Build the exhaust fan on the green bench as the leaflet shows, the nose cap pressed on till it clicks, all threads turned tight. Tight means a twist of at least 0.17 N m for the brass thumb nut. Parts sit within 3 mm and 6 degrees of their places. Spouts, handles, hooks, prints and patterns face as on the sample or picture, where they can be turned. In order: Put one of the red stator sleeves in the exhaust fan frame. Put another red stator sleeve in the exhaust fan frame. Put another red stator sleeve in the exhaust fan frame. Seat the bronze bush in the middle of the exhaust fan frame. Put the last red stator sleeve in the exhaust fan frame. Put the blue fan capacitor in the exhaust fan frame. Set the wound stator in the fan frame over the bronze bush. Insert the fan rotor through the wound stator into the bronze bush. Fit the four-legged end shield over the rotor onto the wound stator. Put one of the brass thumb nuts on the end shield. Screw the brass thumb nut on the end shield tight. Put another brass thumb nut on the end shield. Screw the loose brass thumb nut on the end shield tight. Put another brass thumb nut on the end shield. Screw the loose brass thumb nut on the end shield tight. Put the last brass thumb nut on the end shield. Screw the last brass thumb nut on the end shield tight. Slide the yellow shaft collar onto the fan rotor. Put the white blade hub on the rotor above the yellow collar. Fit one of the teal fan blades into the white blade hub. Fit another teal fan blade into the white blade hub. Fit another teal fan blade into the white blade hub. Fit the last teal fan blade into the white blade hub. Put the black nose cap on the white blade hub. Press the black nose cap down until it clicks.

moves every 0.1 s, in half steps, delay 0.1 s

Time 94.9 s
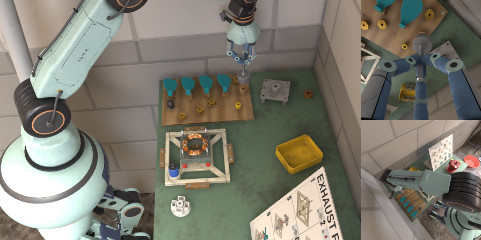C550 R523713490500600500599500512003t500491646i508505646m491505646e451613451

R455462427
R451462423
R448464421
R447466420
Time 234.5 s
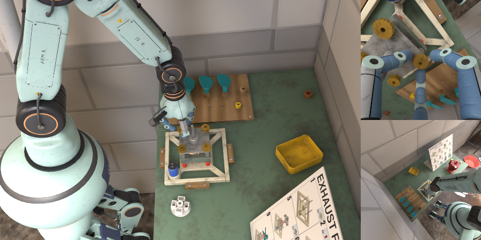C550 R475730440500600500468500595031t500477646i520512647m480511647e429594431

Rt500504500i496497500m505498500
Rt500504500i496497500m505498500
Rt500504500i496498500m504497500
Rt500499500i496498500m500499500
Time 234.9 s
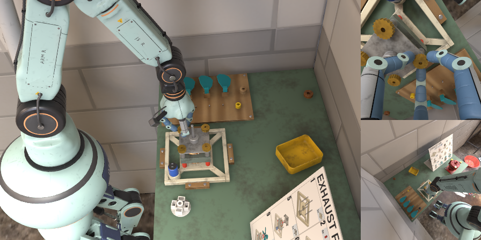C550 R475730439500600500468500595022t500481647i516509647m484510647e429594431

Rt500501500i499500500m502499499
Rt500508497i490495495m511494495
Rt500515494i484491491m518490490
Rt500514493i483490490m519490489
R500500500500504500500
R498500501500524500500m517490490
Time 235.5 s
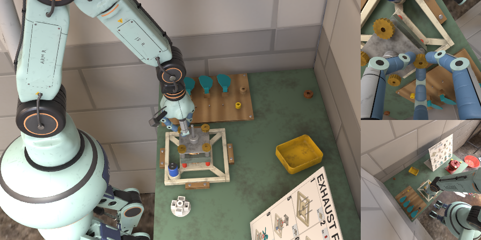C550 R476730439500600500468500595019t500482646i515508646m485509646e429594431

R498500501500544500500
R498500501500554500500t500514494i482491490m517489490
R500498500501556502500t500513494i483493491m515488491
R500498500503556501500i482495491
